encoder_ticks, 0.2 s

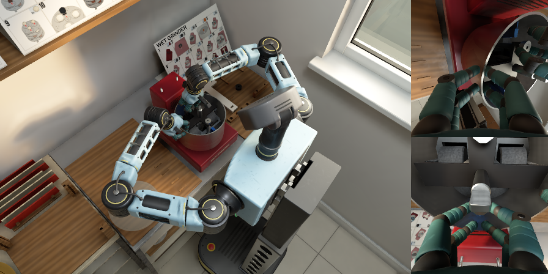R joints 97 41 -90 112 83 -90 -15, 472 -124 224, 23 -5 -97, 7 100 -3, 18, tips 19 -16 131, 19 19 131, -19 11 129, -19 -11 129. L joints 92 36 -90 108 -78 65 -25, 422 -12 213, -4 -46 -88, -8 -88 47, 0, tips 19 8 131, 19 -6 130, -19 -7 130, -19 7 130. Torso joints 750. Base. Camera -90 482 1311, 32 -41 -85, -78 -63 1
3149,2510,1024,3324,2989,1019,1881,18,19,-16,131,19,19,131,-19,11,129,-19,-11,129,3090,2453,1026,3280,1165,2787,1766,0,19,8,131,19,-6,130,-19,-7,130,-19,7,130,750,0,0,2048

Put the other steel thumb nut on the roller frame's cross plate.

3147,2476,1020,3289,2991,963,2130,3,19,-9,128,19,7,127,-19,7,127,-19,-7,127,3089,2456,1028,3282,1167,2784,1766,0,19,-12,120,18,20,114,-20,19,114,-20,-23,108,750,0,0,2048
